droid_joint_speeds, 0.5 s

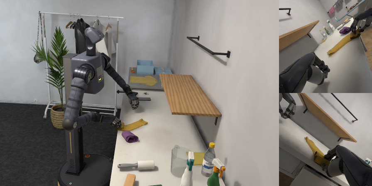R joints -7 33 -79 111 -82 -70 97, 283 -61 120, 63 11 -77, 75 14 64, 5, tips 16 42 122, 21 60 125, 4 62 124, -13 59 122, -28 60 109. L joints -33 64 -11 114 -54 15 93, 350 240 156, 26 -29 -92, -63 68 -39, 0, tips 10 -42 121, 21 -48 125, 4 -51 126, -13 -51 122, -27 -53 109. Torso joints 751. Base. Camera 683 -1699 1042, -14 93 -35, 98 17 6

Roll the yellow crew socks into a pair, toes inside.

[0.00, 0.01, 0.02, 0.05, 0.05, 0.01, -0.05, 1.00, 0.003, 0.016, -0.009, 0.000, -0.010, -0.005, 0.000, -0.005, -0.001, 0.002, -0.002, 0.000, 0.000, -0.005, 0.000, 0.00, 0.00, 0.00, 0.00, 0.00, 0.00, 0.00, 1.00, 0.000, 0.000, 0.000, 0.000, 0.000, 0.000, 0.000, 0.000, 0.000, 0.000, 0.000, 0.000, 0.000, 0.000, 0.000, 0.000, 0.000, 0.000, 0.000]
